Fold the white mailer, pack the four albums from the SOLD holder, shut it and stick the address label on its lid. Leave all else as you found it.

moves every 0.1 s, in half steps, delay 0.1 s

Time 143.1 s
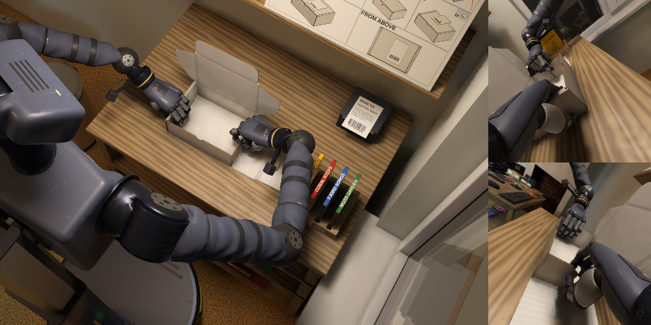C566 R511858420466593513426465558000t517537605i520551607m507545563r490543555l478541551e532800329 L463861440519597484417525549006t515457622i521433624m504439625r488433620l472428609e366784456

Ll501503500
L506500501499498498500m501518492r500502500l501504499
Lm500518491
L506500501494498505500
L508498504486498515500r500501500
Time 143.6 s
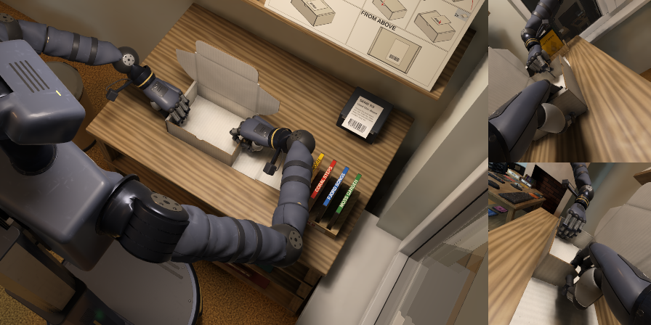C566 R511858420466593513426465558000t517537605i520551607m507545563r490543555l478541551e532800329 L463861440518597484417524550005t515457622i521434623m503439626r488435620l473432608e367783457

L509496506480498523500m502519490r500501500
L509496506474498522500l499501501
L508498504472496519500t502474488i500503500m500521490r500501500
L505498506473496518500
L503504508478496514500t503470486m500518491r500501500l500502500
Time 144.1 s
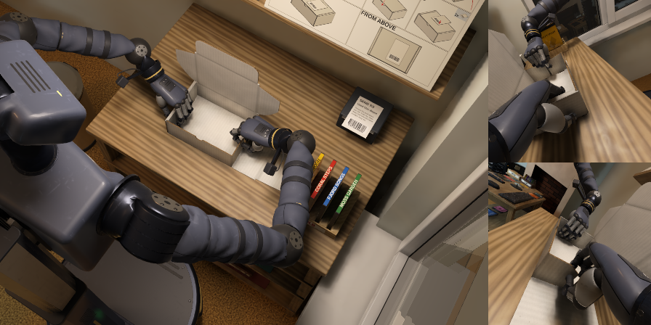C566 R512858420466593513426465558000t517537605i520551607m507545563r490543555l478541551e532800329 L463860439501594466413518547006t513460623i521436623m502442626r488437620l473431609e375783457

L503512508t507469485r501501500
L501520504t507468484l499502500
L500526503491494502500t505467484i499499500m496516492r500501500
L498528501t505465481m495512495l499502500
Lr500501500
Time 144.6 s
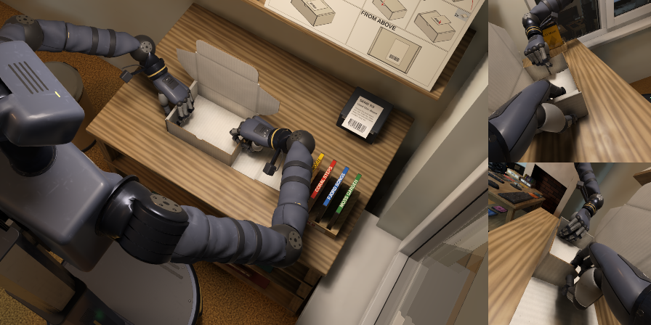C566 R511858420466593513426465558000t517537605i520551607m507545563r490543555l478541551e532800329 L464860440498593462413517547006t515461624i521438623m509443626r488438620l473432609e379784456

hold
L498526501m499513494r500501500
hold
R499506498 L499518498488496501500t504470485i500497500m500512494
R500500500 L500502493486504498500t503473488i500496501m500511495e506510495
R494498502500500500500 L498496494485504496500t503476489i500495501m500511495
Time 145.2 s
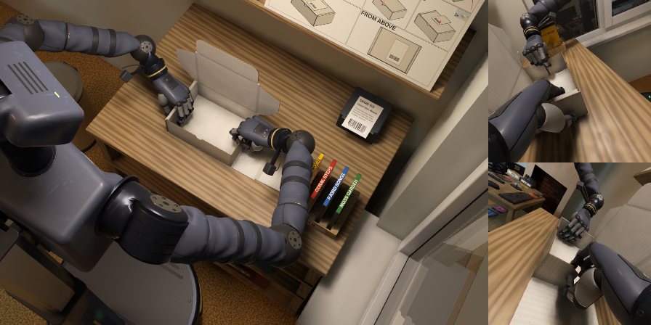C566 R511858420466593513426465558000t517537605i520551607m507545563r490543555l478541551e532801330 L464860440497593463415517549005t515459624i520436623m505441627r488439620l473432609e379784456

R484498509 L488496501486500498500t503478490
R472498513 L477496512t503480491i500497501r500500501l500501500
R466500518 L470498520
R462502523 L467500525
R461502527500502500500 L463500528497498500500t503481492r500499500
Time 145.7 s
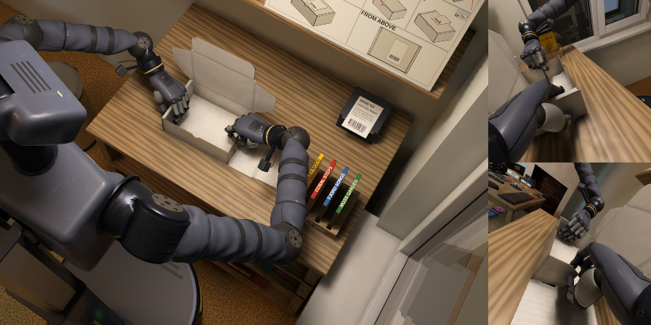C566 R507857422467593512426466558000t517536606i520551608m507545563r490543555l478541551e531801330 L460859441497591458417521552008t515458624i520430625m504441627r488439621l473433609e377784456

R458502527 L461500527i500499500e472494503
R456502528 L459500529m500511495e475492504
R455502527 L459500531
R458502527501502502500 L459500529
R459502526 L462500526r500501500l499501500
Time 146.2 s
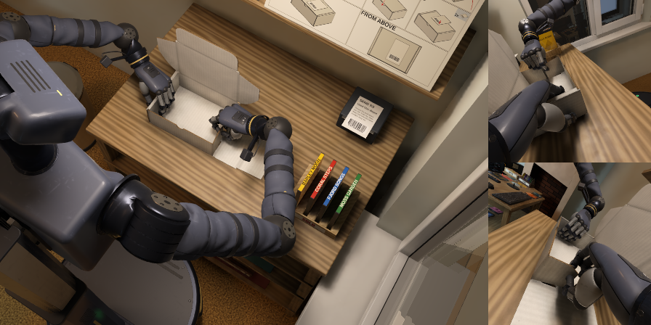C566 R496857429467594512426466558000t517536606i520551608m507545563r490543555l478541551e528803336 L449859449497591458417521552009t515459624i520429625m503441627r488438621l473433609e370783457

R462502523 L465500527
R466502521 L470500523497498500500
R472502516 L474500519r500499500
R481502512 L482504513497498500500t503481492l500501500
R492502506 L492512506497500500500
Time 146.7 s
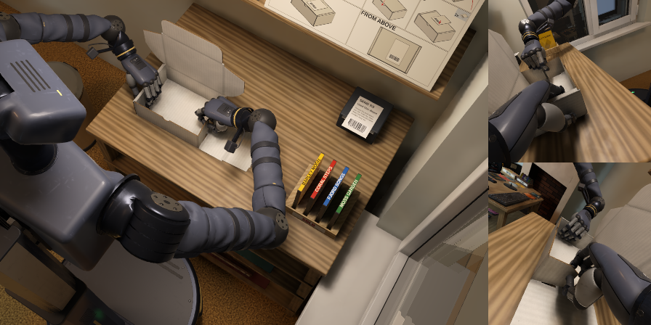C566 R487857435466593512426466558000t517536606i520551608m507545563r490543555l478541551e525805341 L440859455496591458417521553009t514459624i520429625m503441627r488439621l472433609e365782457

L498520501t502481492r500501500
L502526499496498501500
L499528498t502480491
Rt504512496 L499526498t502479491i500501500r500499500l500502500
Lt502477489i500502499
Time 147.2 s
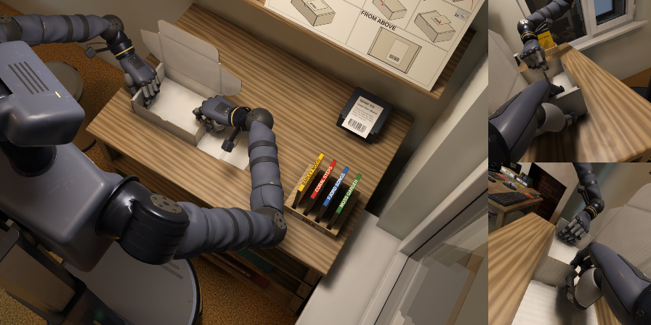C566 R485857435467593513426466558000t517536606i520551608m507545563r490543555l478541551e524805342 L439861456497591459419522554008t516458624i520429625m503441626r488439621l472434609e366783456

Lt502476489i500503499m501511495
Lr500501500
R500502503t502506498i501492494 Lt501475488i500502500m501512495r500502499
R500500500500500500500t500499500i500499500
Rt500498500i500501500
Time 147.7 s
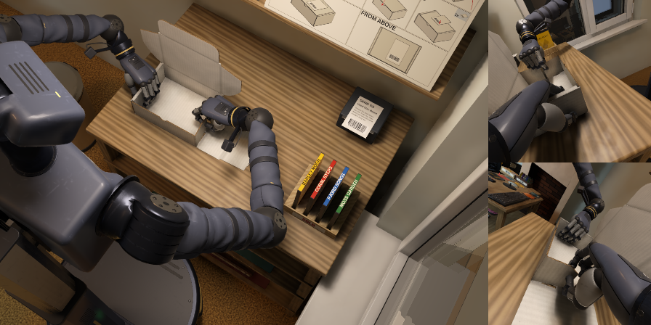C566 R485857435467593513426466558000t517536606i521551608m507545563r490543555l478541551e524806342 L439861456497592460419521555006t517458623i520432624m503441627r488439620l472435609e366783456

R502498499t500497501i499503500e509494498 L499524496t501476489
R503496500t500496500i499504500 Lt501478490i500499500e510506497
R502492503t500493501i498511500m500499503r500499502l500499501 Lt501480490i500498500m501513494l500499500
R501484504t500487500i498518499m500499507r500498506l501498505 Lt500482491
R501474504t498482505i497521499m500498507r500499504l500499504 Lt500483492i500498500m501513495
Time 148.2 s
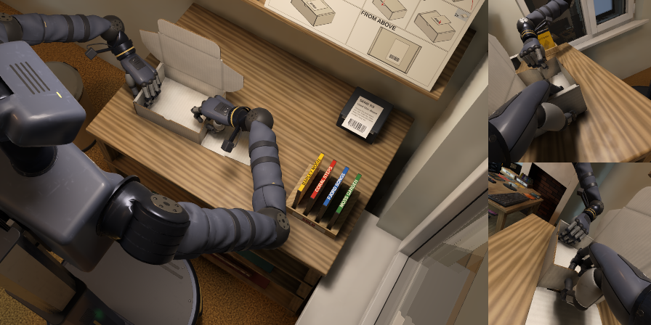C566 R485855435467593513426466558009t516528607i519560608m507544565r490542557l478541551e526805341 L439861456498592460419522555005t518455623i520431624m503439627r488439620l472435609e367783457

R507460500498500497500t499488502m500500506r500497504l500499503 Lt500482491i500499500l500501500
R517448490497502492500t499496499m500500505r500498504l500499504 Lt501480490i500501500m501514494
R538458481497504482500 Lt501479489i500502500
R562486476495506471500t501501498r500500502l501500503 Li500502500r500501500
R581510468496506475500r500500502
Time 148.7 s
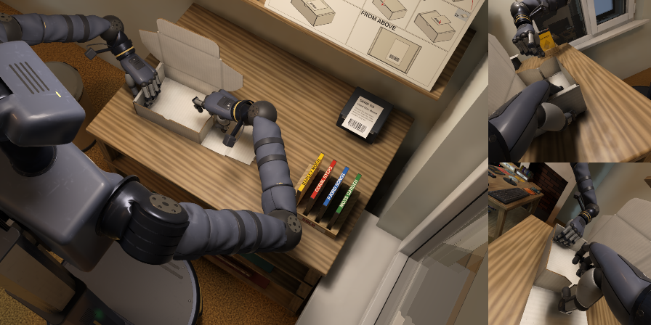C566 R491845431476596512424474560030t515516608i516578607m507543574r490539564l478539558e532799337 L439861456499592460419523554004t518454622i520431624m503439627r488439620l472435609e366783457

R592520456500504490500 Lt501480490
R595530446505502504500r500501501l500500501
R591540444510500510500r500501501 Lt501481491i500499500
R569536458508500511500e499500463
R534520482
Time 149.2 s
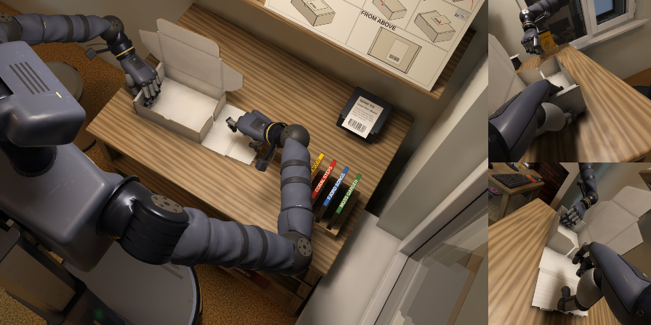C566 R515852419480597517425474561030t516516607i516578607m507543574r490540566l479539560e536796324 L439861456498592460419522554004t518455622i520432624m503439627r488439621l472435609e366783457

Lt500482491i500499500
Lm501513495
hold
Lt501481490i500501500m501514494
hold
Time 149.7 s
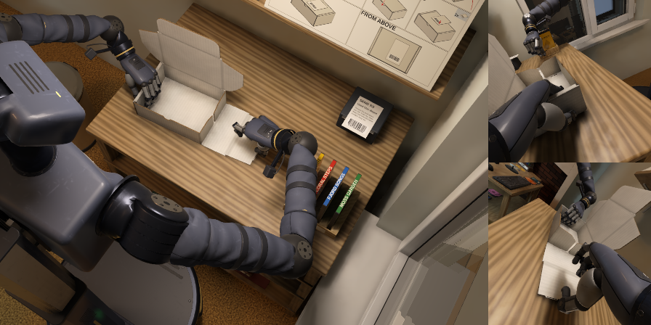C566 R517853417479596517426473561030t516516607i516578607m507543574r490540566l479539560e536795322 L439861456499592460419523554005t517455622i520431624m503439627r488439621l472435609e367783457

R502502506 Lt501480490
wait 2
R501502504
hold
R503504508500498500500 L493522498492498506500
R520514523500490500500 L492524499489498498500
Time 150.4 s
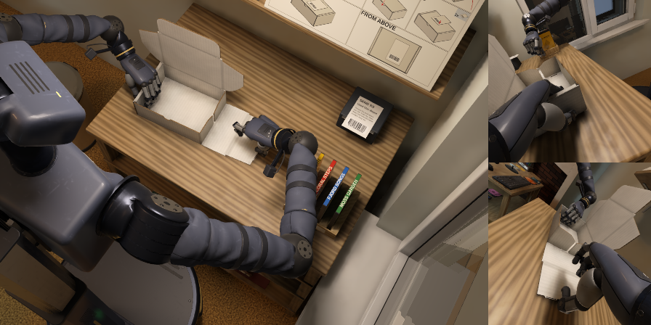C566 R517853418479596517426473561030t516516607i516578607m507543574r490540566l479539560e536795323 L439861456499592460419523554004t518454622i520432624m503439627r488439621l472435609e367783457

R532524536500484500500 L490524500483496490500
R523524530500488500500 L490524500482496489500
R504522515 L490524500485498494500
R490514510499498498500 L493522498489498498500
R482506513
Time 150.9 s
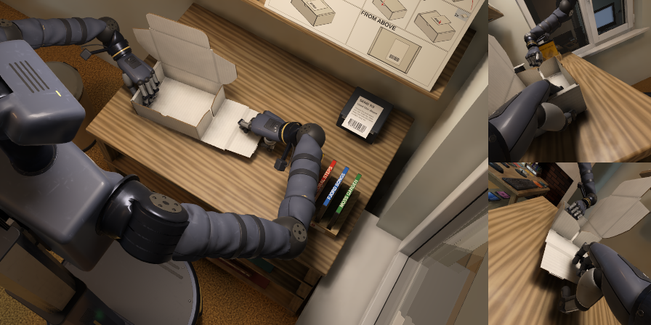C566 R521857423477596516421472554030t516516607i516578607m507543574r490540566l479539560e534797333 L439862456509589455423535553004t518454622i520432624m503438627r488439621l472435609e366786455

R478500517
R473498518 L495522496492496509500
R475490517 L495520496494496512500e507516492
R478480517 L496520495496498515500e507514492
R474470519498498497500 L498520497498498517500
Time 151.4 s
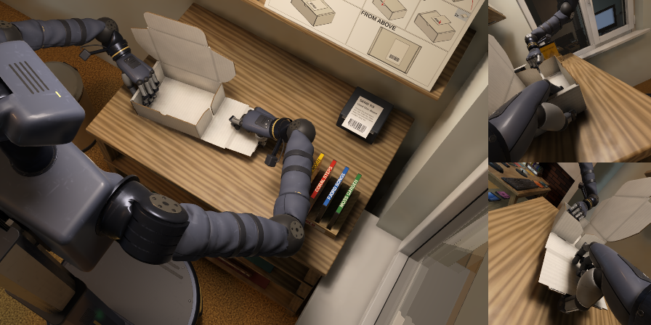C566 R515857426478596515420473554030t516516607i516578607m507543574r490540566l479539560e533798335 L439862456509589454422535552004t518454622i520432624m503438627r488438621l472435609e366787454

R464460525494494495500 L498520497499498518500
R449448531496494498500 L498520497499498518500
R439440539501496502500 L498520497499498518500
R431442542504498505500e501492524 L495520496496498515500
R427450543503500508500t499501499e497496530
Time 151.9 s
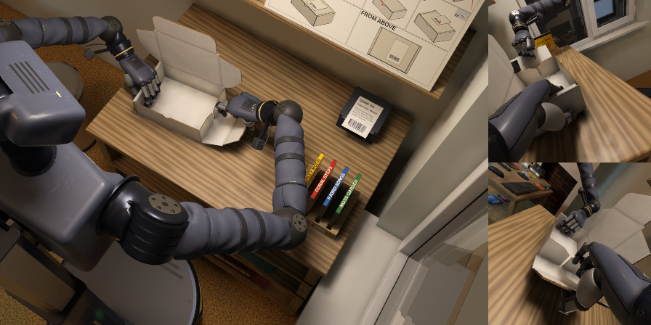C566 R505845432479597513418475552030t516515607i516578607m507543574r490540566l479539560e534795338 L439861456500591459419525554004t518454622i520432624m503438627r488438621l472435609e366785455

R422462546504500509500
R429474541503500508500
R488480511505500506500
R553482475505500506500 Lt501480491i500502500m501517494l501502500
R591490454
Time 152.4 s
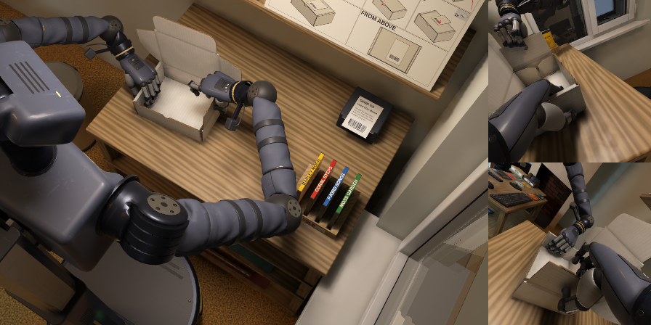C566 R489835440473595517420469551030t516516607i516578607m507543574r490540566l479539560e532796345 L439861456500591459419524554004t518453622i520431624m503437627r488438621l472435609e365785455

R594500452t500501500
R589508452e520482457 Lt500483492i500499500m502516494
R584512452t501499500e518482461 L493522498t500487494i500497500m502514495r500501500
R578520444496496495500e515482461 Lt499490496i500495500
R569528435494492492500 Lt499492497i500495501m502513496
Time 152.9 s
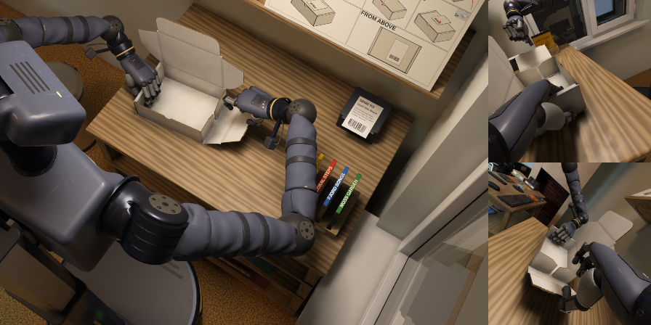C566 R512834427472594518420466550029t516517607i516578607m507543574r490540566l479539560e538792332 L439861456499591459419523554004t517453623i520431624m503438628r488438621l473436609e366785455

R563536437494492492500 Lt499492497
R557548447495494494500 Lm501513495
R549568463
R540578477 Lt499492497
R523556490 L492522499m501512495
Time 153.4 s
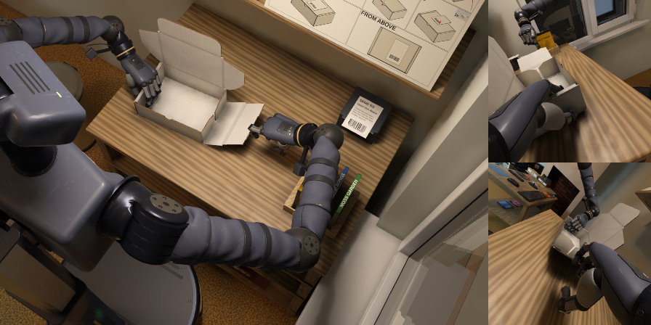C566 R529845412476596514416472547030t516516607i516578607m507543574r490540566l479539560e539791325 L440861456499591459419523554007t518455623i520426625m503438628r488439621l473437609e366785455

Lt499493497
Li500499500
hold
Lt499491496i500500499
Lt499488495i500502499m501513495
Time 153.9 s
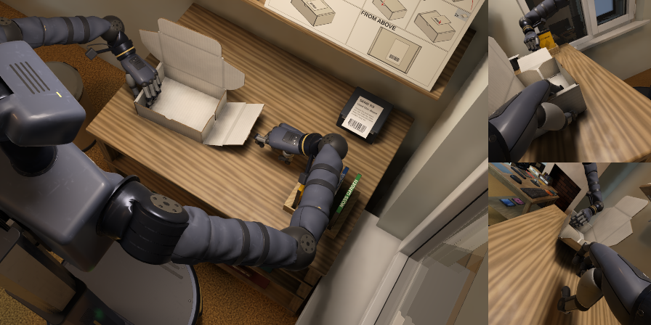C566 R532852410476596514416472547030t516516607i516578607m507543574r490540566l479539560e538793326 L440861456499591459419523554008t518455623i520425625m503439628r488439621l473437609e366785455

Rt500499501i500501502m500500501 Li500503500
Rt501496508i500507510m499501512r499500503l500500501
Rt502487515i502517516m498511532r499501525l501497513 Lt499488495
Rt498479514i503521513m498540546r496527550l499509537
Rt498479507i505514506m498559535r497556549l494542545
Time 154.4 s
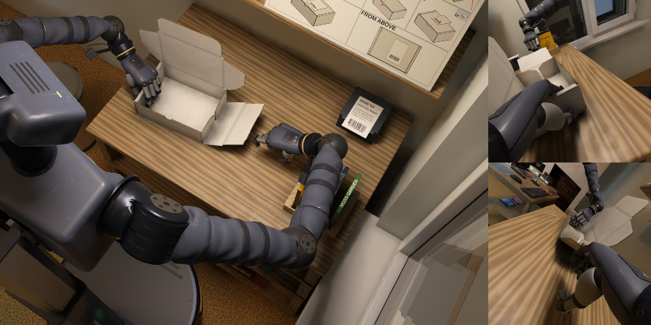C566 R532852410476596514416473547049t518506620i517593622m505549600r490539584l480536570e538793326 L440861456499591459419523554006t518455623i520428625m504439628r488439621l473437609e366785455

Rm500549515r499556526l492562527
Ri502504500m500522501r501537504l495549504
Rt500497499m500508499r501518498l499525493
Rm500503500l500509495
hold
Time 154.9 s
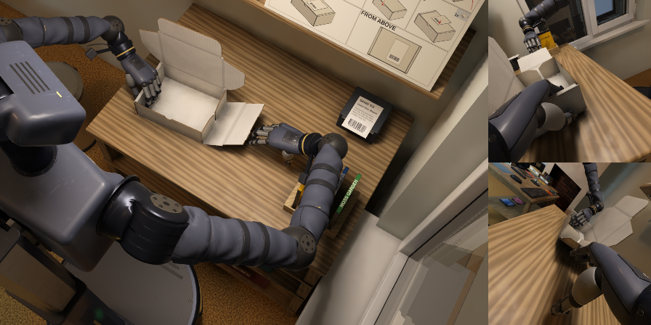C566 R532852410476596514416473547096t515489623i521606624m504605625r488605622l473599605e538793326 L440861456499591459419523554006t518455623i520428625m504439628r488439621l473437609e366785455

Lt499489496i500499500
R498502507498500501500t500510502i500492501m500495500r500496500l500495502
R477500525503498508500t500512502i500491501r500495500 Lt499490496m501512495
R449494546507496512500i500493500m500495500r500495500l500494503 Lt499491496i500499500
R431474552510496517500t499506500i500494500m500495500r500496500l499494502e490514523 Lt499492497i500498500
R426454548510500520500t500505500i500494500m500495500r500495500l499495501e493508510
